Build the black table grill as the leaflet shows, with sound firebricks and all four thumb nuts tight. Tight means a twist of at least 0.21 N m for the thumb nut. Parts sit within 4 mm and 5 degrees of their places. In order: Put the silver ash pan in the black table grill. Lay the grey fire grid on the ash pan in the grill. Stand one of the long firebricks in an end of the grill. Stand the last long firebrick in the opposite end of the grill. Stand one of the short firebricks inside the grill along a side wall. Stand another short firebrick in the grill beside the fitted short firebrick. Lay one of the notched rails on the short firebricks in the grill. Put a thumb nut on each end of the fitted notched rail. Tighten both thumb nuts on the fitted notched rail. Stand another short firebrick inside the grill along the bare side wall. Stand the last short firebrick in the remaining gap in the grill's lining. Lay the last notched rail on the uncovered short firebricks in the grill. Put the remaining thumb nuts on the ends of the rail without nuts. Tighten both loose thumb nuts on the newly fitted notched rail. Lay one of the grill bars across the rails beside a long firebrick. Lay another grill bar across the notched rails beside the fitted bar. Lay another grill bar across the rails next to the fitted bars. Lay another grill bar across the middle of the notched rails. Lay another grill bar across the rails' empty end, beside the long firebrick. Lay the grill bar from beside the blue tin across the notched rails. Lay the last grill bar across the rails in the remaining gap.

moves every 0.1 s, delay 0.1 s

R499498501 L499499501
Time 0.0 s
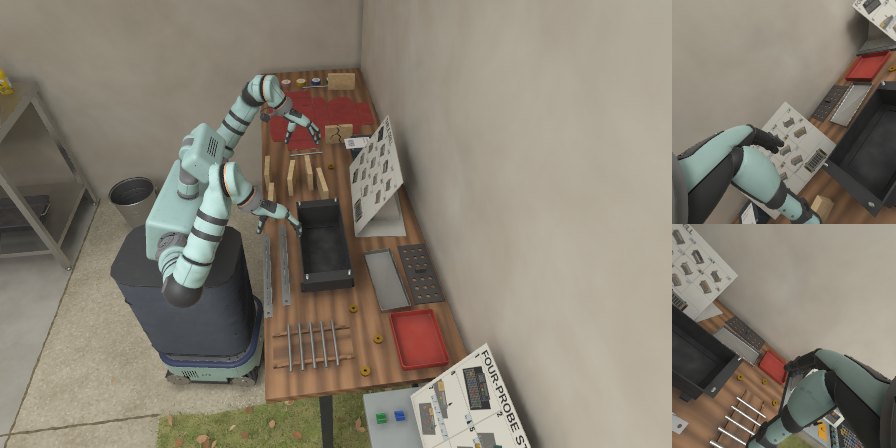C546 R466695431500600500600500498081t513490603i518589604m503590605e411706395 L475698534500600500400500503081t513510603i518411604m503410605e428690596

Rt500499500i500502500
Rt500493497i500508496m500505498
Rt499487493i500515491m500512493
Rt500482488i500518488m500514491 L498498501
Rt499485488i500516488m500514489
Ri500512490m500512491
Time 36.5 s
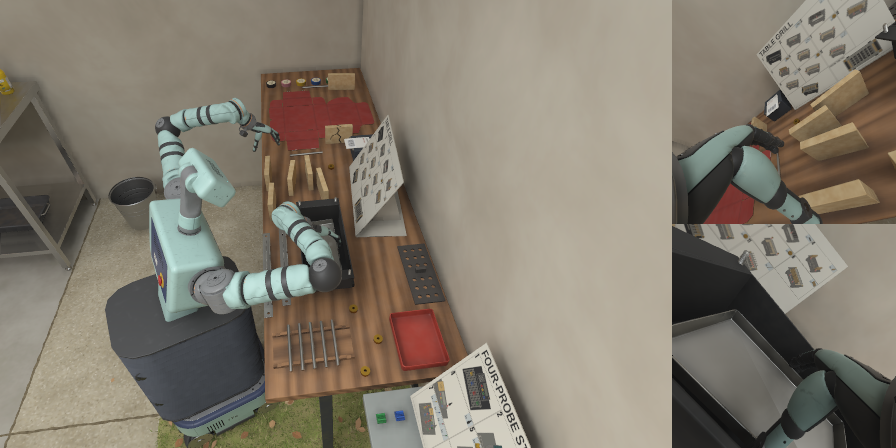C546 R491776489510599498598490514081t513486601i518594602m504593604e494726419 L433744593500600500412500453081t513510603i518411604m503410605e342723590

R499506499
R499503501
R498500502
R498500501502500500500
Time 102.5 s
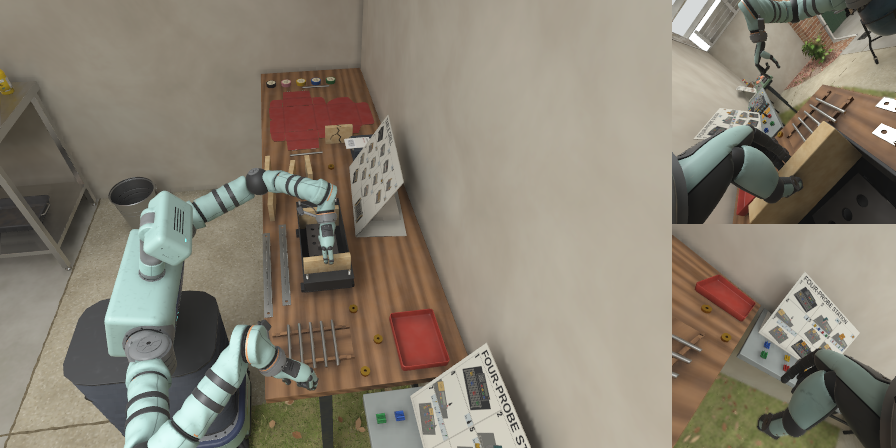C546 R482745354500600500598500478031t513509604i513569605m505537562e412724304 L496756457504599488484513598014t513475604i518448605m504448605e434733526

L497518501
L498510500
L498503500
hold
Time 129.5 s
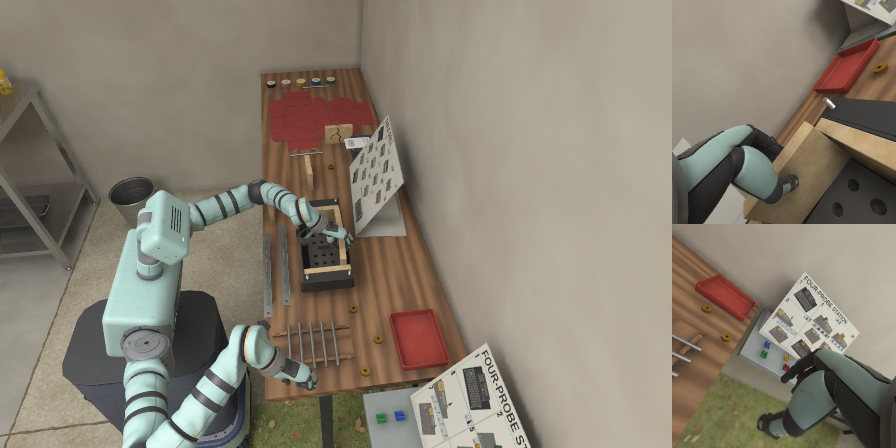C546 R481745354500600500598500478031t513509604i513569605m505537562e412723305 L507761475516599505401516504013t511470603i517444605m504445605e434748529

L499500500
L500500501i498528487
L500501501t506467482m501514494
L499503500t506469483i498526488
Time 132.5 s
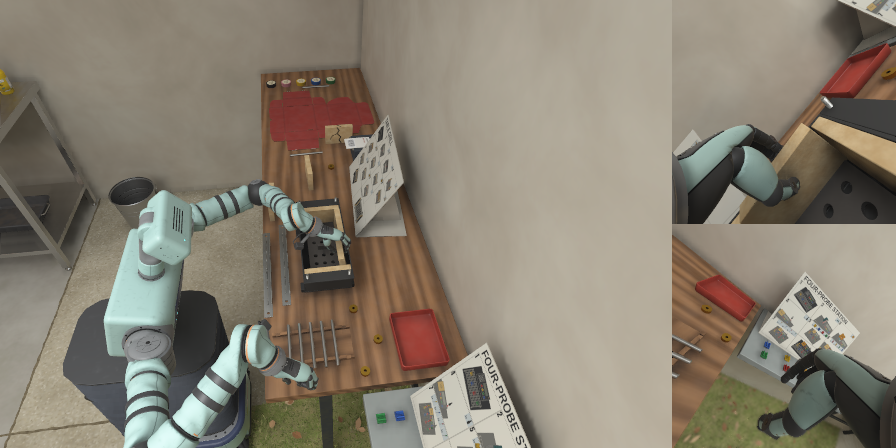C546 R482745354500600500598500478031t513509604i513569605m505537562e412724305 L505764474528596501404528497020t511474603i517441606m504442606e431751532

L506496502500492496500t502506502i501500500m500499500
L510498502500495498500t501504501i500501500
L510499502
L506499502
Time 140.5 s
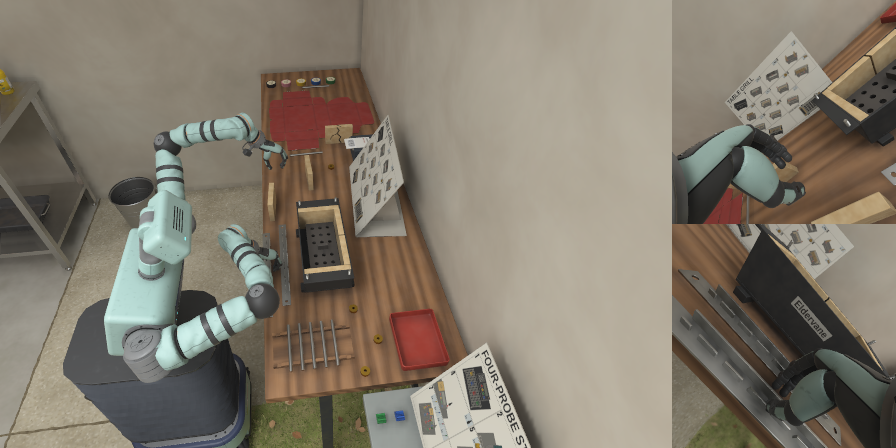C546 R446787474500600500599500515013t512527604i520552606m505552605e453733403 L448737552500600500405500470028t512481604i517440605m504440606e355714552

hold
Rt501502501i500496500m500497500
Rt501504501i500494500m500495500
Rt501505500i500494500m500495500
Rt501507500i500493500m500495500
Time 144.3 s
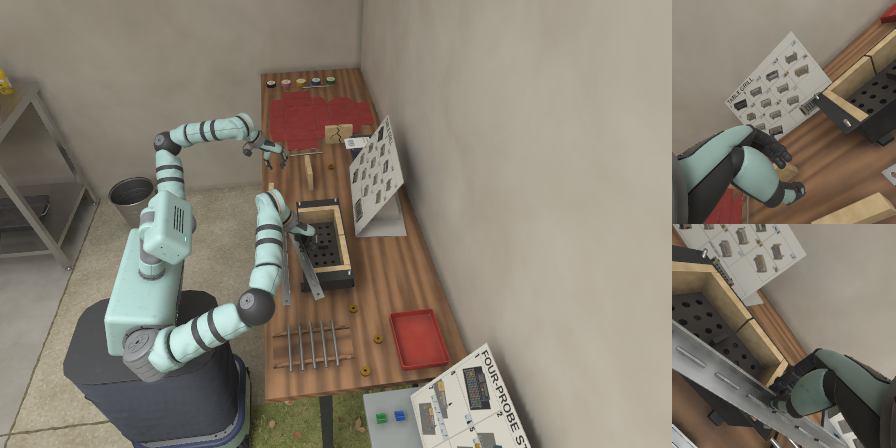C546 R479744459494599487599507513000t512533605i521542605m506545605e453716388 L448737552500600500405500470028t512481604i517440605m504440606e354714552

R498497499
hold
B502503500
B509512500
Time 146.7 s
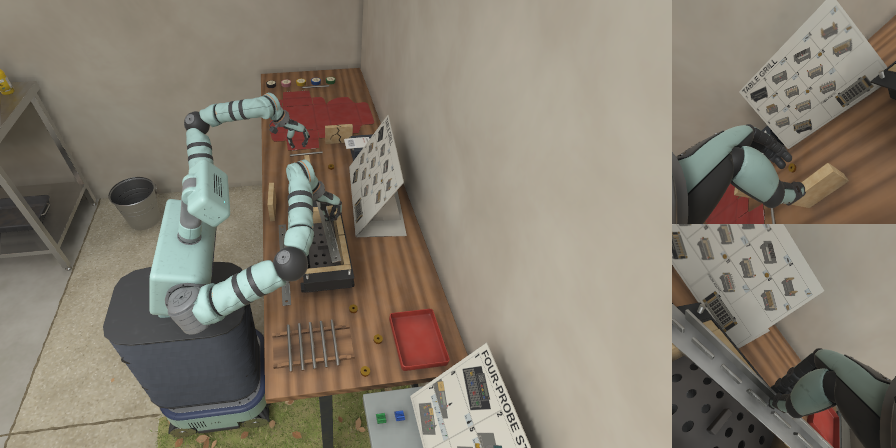C546 R499743492494599487599507513000t512533605i519543606m506544605e472717422 L466737585500600500405500469028t512481604i517440605m504440606e373714585

R537488503
R528500501
R515510500
R506508499
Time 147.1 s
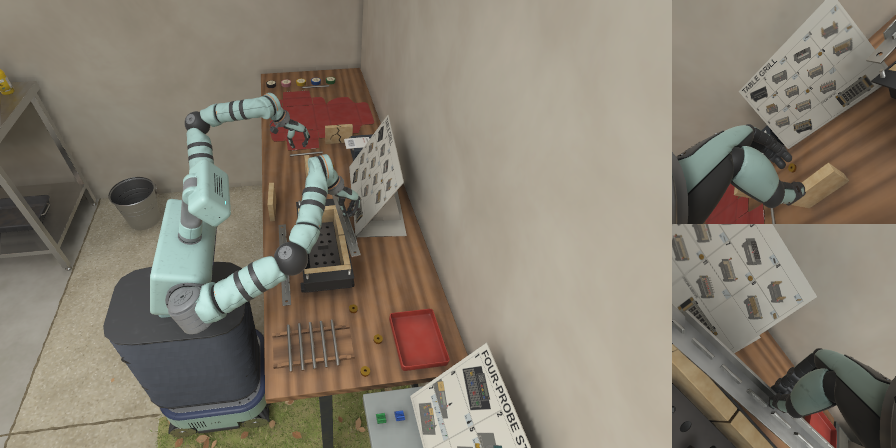C546 R513741494493599487599508512000t512533605i519543606m506544605e471720429 L466737585500600500405500469028t512481604i517440605m504440606e373714585

Rt503521491i499491497
hold
hold
R498498499
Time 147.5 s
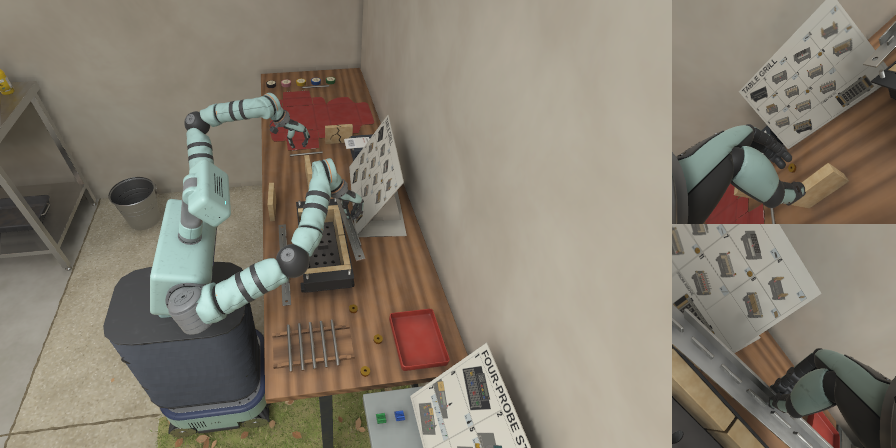C546 R515744494494599487599507513000t512533605i521542606m506544605e472722429 L466737585500600500405500469028t512481604i517440605m504440606e372714585

R497499499499501502500i497493497m498492495
R496501499499502504500
R495501499499502505500
R494502499498503506500
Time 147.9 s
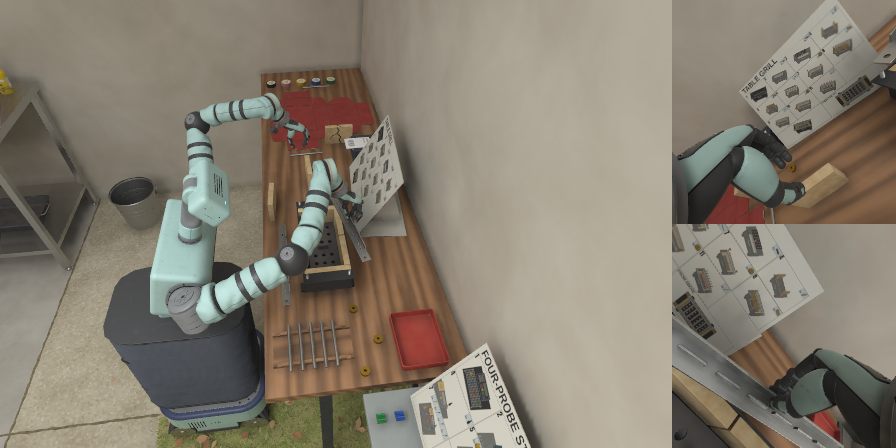C546 R514744494492599486599509511000t511533605i521541605m505545605e472722430 L466737585500600500405500469028t512481604i517440605m504440606e373714585

R494503499498503507500
R495503498498503506500
R495502498498502505500
R496501499499501504500
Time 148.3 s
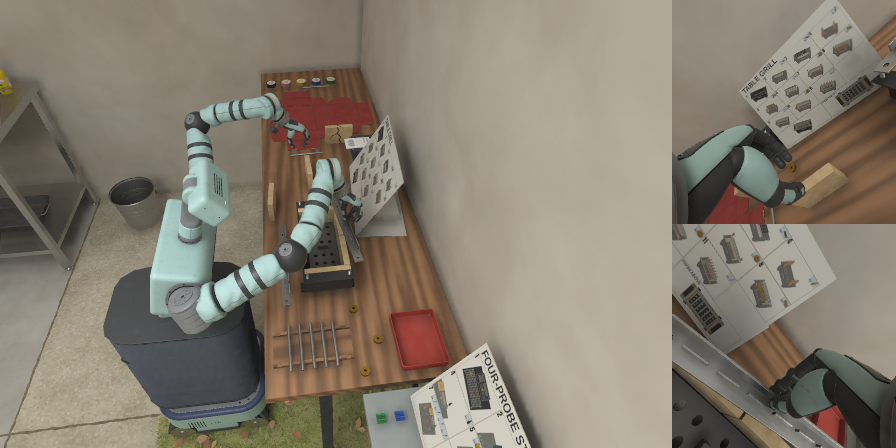C546 R512747494481597484598520506000t511532605i520541605m504544605e470722433 L466737585500600500405500469028t512481604i517440605m504440606e372714585

R497500498499501503500
hold
hold
R498497499
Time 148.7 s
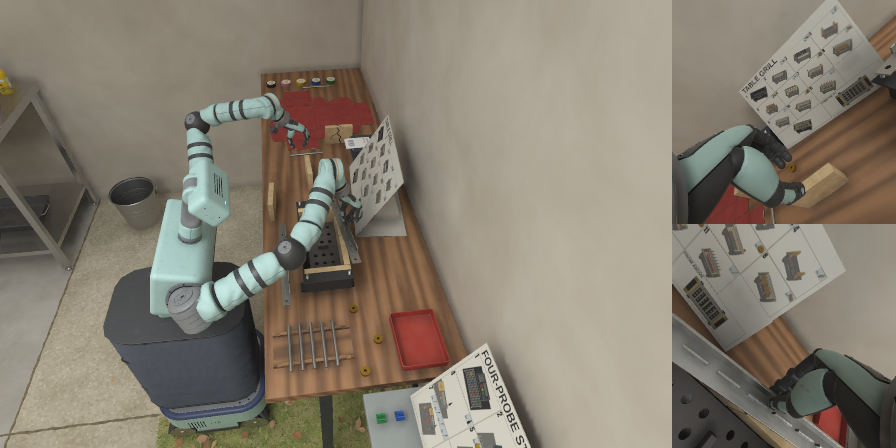C546 R511748494477596483597525504000t511532605i520541605m504544605e470722435 L466737585500600500405500469028t512481604i517440605m504440606e373714585

hold
hold
R502498499
R506500500
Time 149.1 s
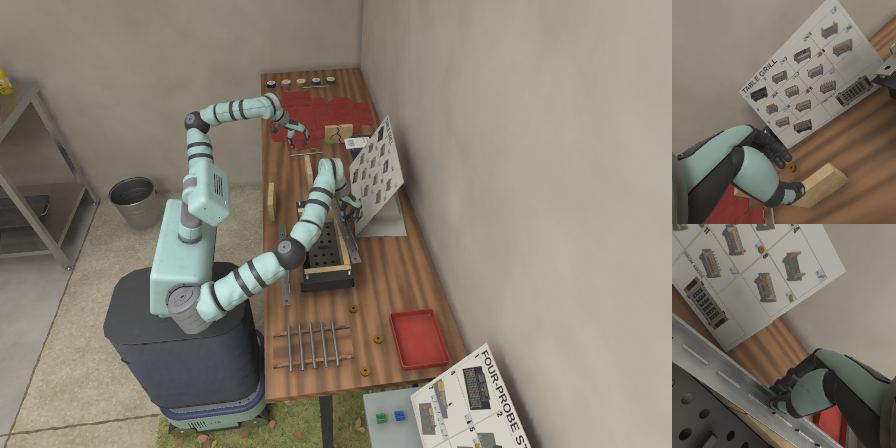C546 R512748494477596483597524505000t511532605i520541605m504544605e469722435 L466737585500600500405500469028t512481604i517440605m504440606e372714585

R508502500
R507501500
R503499499
R499498498
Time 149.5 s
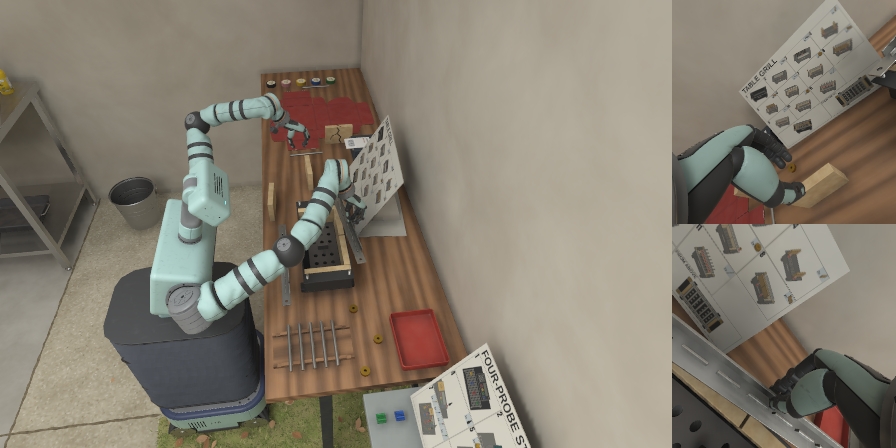C546 R516750495476596483597525505000t511532605i520541605m504544605e468724438 L466737585500600500405500469028t512481604i517440605m504440606e373714585

hold
hold
Ri498494498m501493497
hold
R497497497
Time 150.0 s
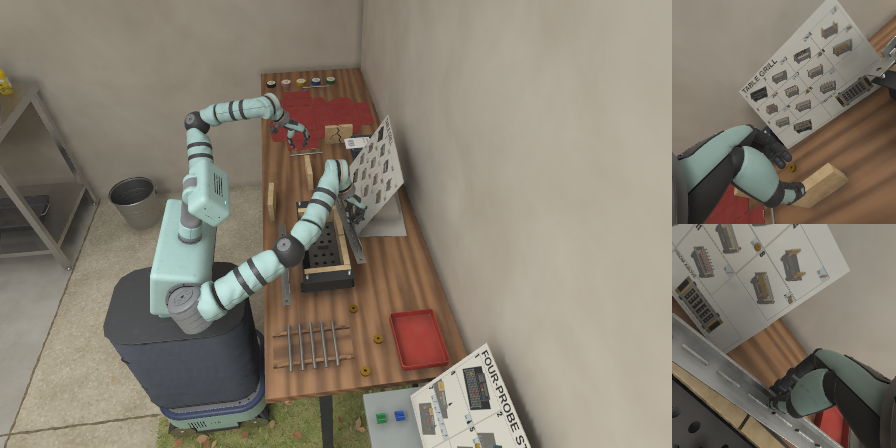C546 R516750495477596483597524505000t511532605i520541605m504544605e468724438 L466737585500600500405500469028t512481604i517440605m504440606e372714585

hold
hold
hold
R499500497t504522490m499491495
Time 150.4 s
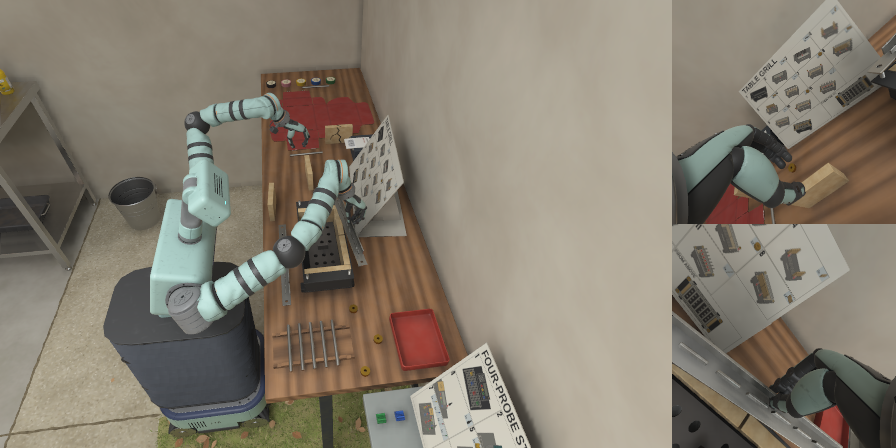C546 R515750495477596483597524504000t512533605i521542606m506545606e468724438 L466737585500600500405500469028t512481604i517440605m504440606e372714585

R500503497
R500503497
R500501498
R499500498
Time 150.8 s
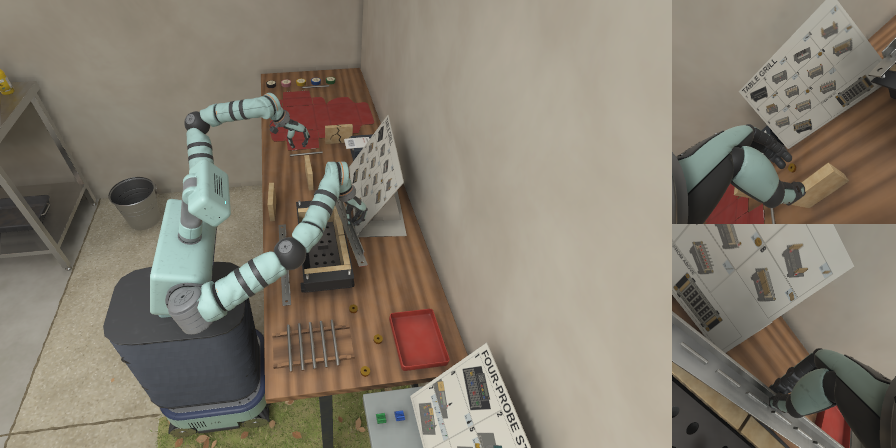C546 R516752495477596483597525505000t512533605i521542606m507545605e469725437 L466737585500600500405500469028t512481604i517440605m504440606e373714585

R498500497
R499499496
R498498496
R496498496
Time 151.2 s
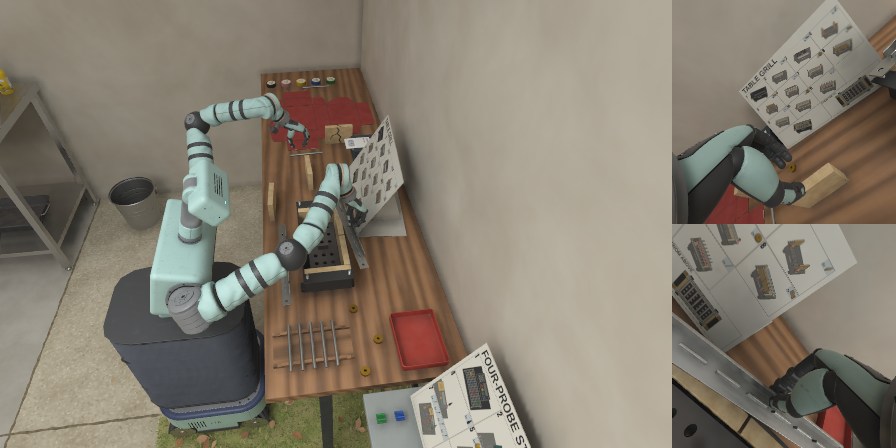C546 R517753494477596483597524504000t512533605i521542606m507545605e470726437 L466737585500600500405500469028t512481604i517440605m504440606e372714585

R496498497
R497497498
R497497499
R498498499
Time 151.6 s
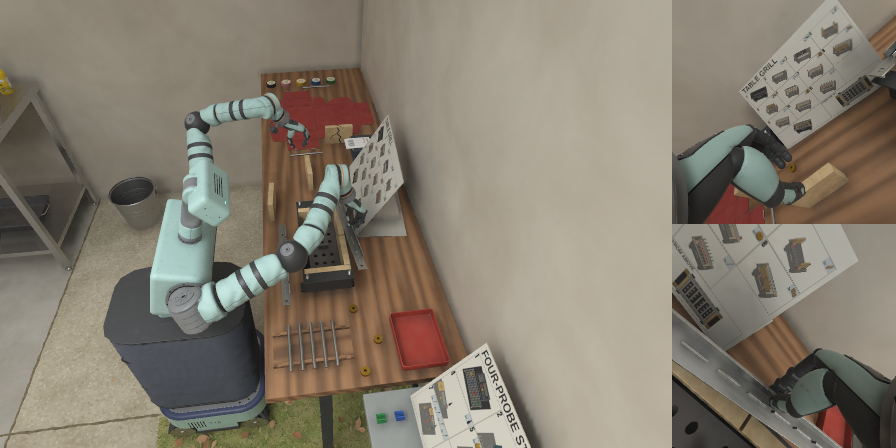C546 R516754494477596483597524505000t512533605i521542606m507545605e470726436 L466737585500600500405500469028t512481604i517440605m504440606e372714585

R499500499
R498500498500501501500
R496499497500502502500
R494498496500504501500
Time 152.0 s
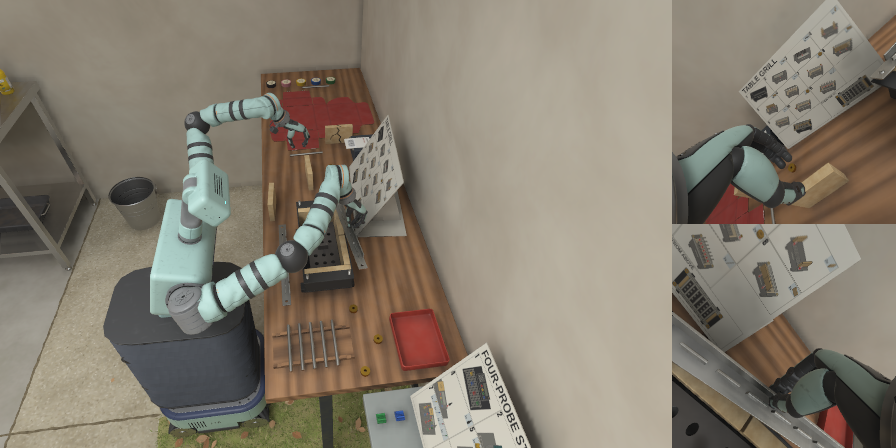C546 R516755494476596483597525504000t512533605i521542606m507545605e470726436 L466737585500600500405500469028t512481604i517440605m504440606e373714585

R492499496501505501500
R491499495501505500500
R491499496500505500500
R492498496500504501500
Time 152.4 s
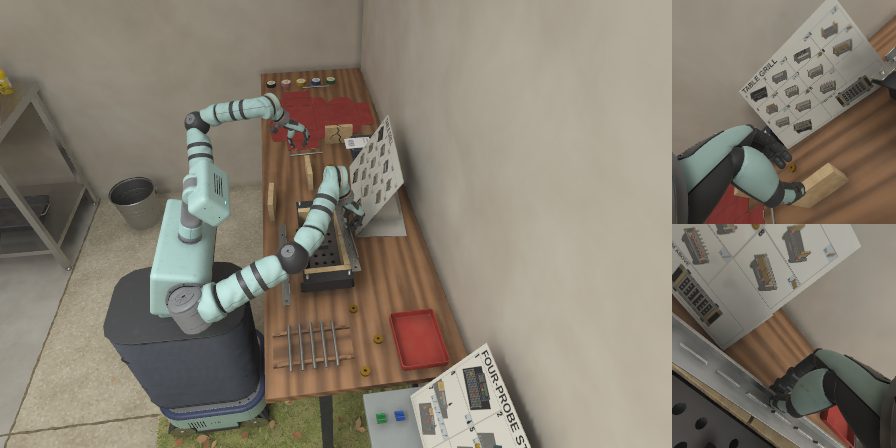C546 R513756493474595485597526498000t512533605i521542606m507545605e471726434 L466737585500600500405500469028t512481604i517440605m504440606e372714585

R494497497501503500500
hold
R498497498
hold
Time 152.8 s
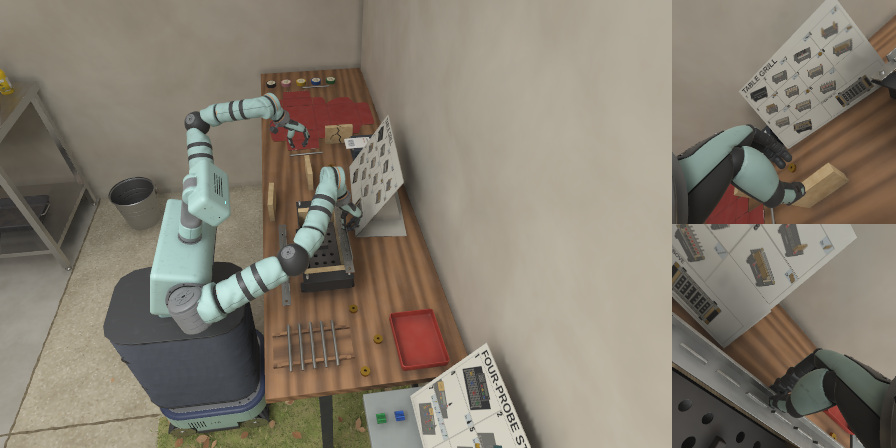C546 R511756493473596487596526493000t512533605i521542606m507545605e472725432 L466737585500600500405500469028t512481604i517440605m504440606e372714585

hold
R499498498t505522490i498494498m497491495
hold
R498499498501500500500
hold
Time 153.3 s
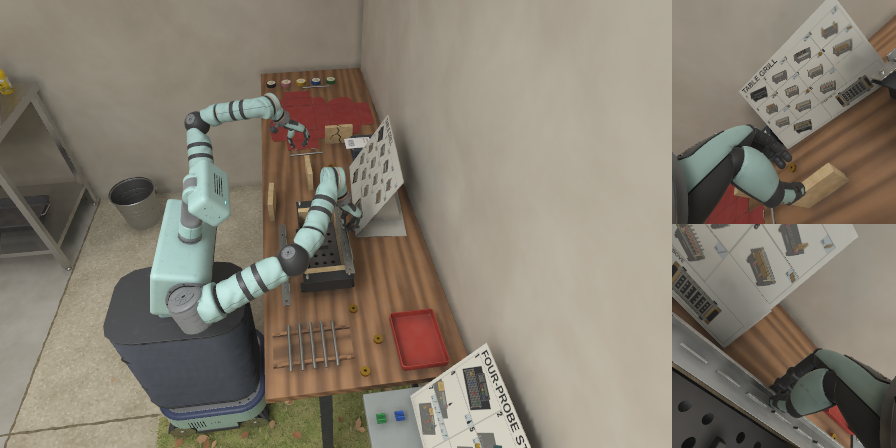C546 R511756493473595487596526494000t512533605i521542606m505545605e472726432 L466737585500600500405500469028t512481604i517440605m504440606e373714585

R499499497
hold
R499499498501500500500
R499499498
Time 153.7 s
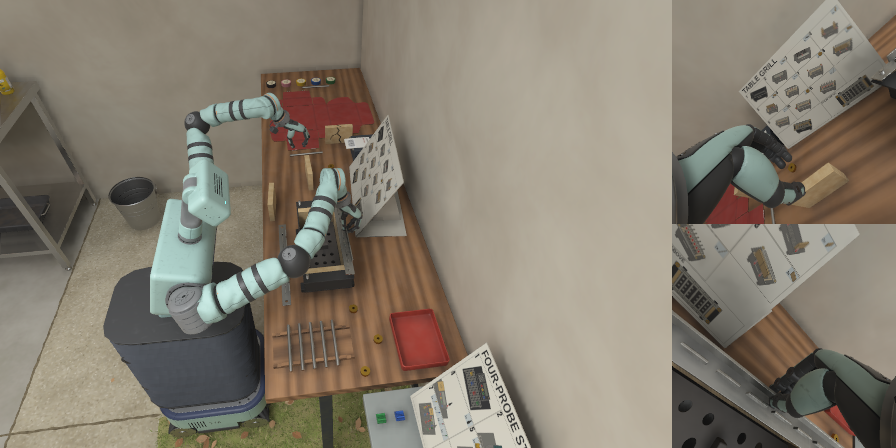C546 R511757493473596488596526494000t512533605i521542606m505545605e472726431 L466737585500600500405500469028t512481604i517440605m504440606e373714585

R498500497501500501500
R498501497501500501500
hold
hold
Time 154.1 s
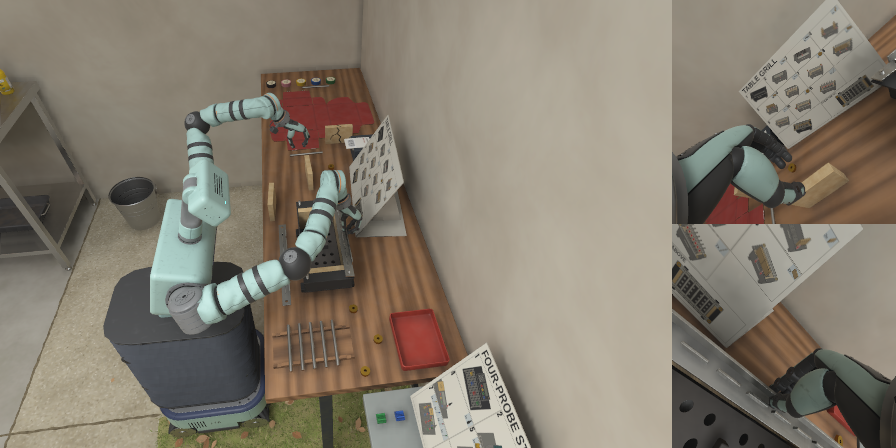C546 R511758492473596489596527495000t512533605i521542606m505545605e473727430 L466737585500600500405500469028t512481604i517440605m504440606e373714585

R498497498
hold
hold
R499499498
R499502498500499499500
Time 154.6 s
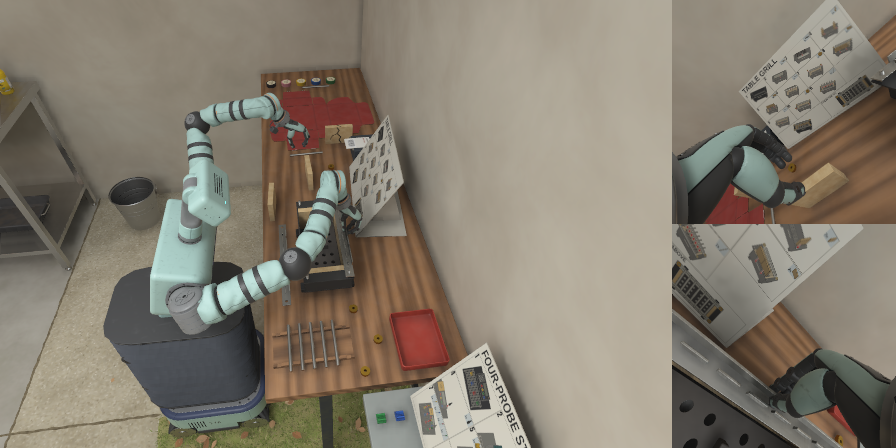C546 R511758492473596489596527495000t512533605i521542606m505545605e473727430 L466737585500600500405500469028t512481604i517440605m504440606e372714585

R499502498
R500501498
hold
hold
